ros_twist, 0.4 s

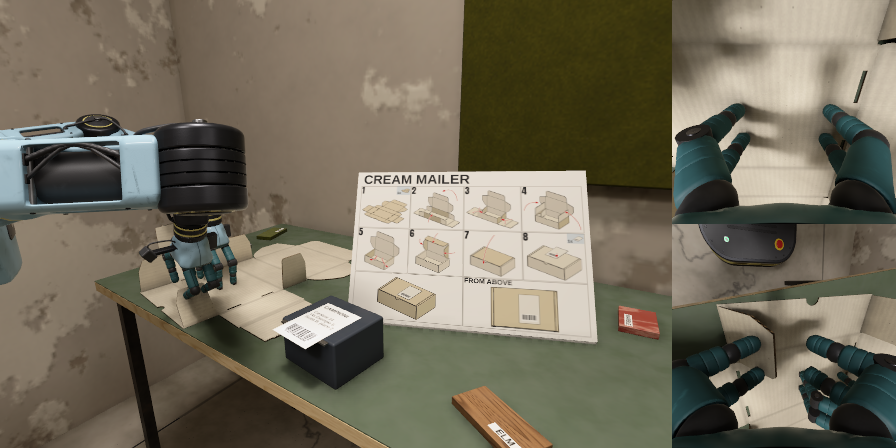R 371 -68 50, 0 34 -94, -1 94 34, 40, tips 19 -28 113, 19 28 113, -19 28 112, -19 -28 112. L 477 34 16, 0 0 -100, -1 100 0, 81, tips 18 48 131, 19 -49 131, -19 -48 131, -19 49 131. Base. Camera 90 -826 374, 66 71 -26, 73 -69 -4

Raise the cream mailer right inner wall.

right_twist: {linear: {x: -0.002, y: -0.058, z: 0.094}, angular: {x: 0.00, y: 0.00, z: 0.00}}
right_gripper: {position: 0.040}
right_thumb: {thumb_x: 0.000, thumb_y: 0.000, thumb_z: 0.000}
right_index: {index_x: 0.000, index_y: 0.000, index_z: 0.000}
right_middle: {middle_x: 0.000, middle_y: 0.000, middle_z: 0.000}
right_ring: {ring_x: 0.000, ring_y: 0.000, ring_z: 0.000}
left_twist: {linear: {x: 0.000, y: -0.001, z: 0.000}, angular: {x: 0.00, y: 0.00, z: 0.00}}
left_gripper: {position: 0.087}
left_thumb: {thumb_x: 0.000, thumb_y: 0.000, thumb_z: 0.000}
left_index: {index_x: 0.000, index_y: 0.000, index_z: 0.000}
left_middle: {middle_x: 0.000, middle_y: 0.000, middle_z: 0.000}
left_ring: {ring_x: 0.000, ring_y: 0.000, ring_z: 0.000}
cmd_vel: {linear: {x: 0.000, y: 0.000}, angular: {z: 0.000}}
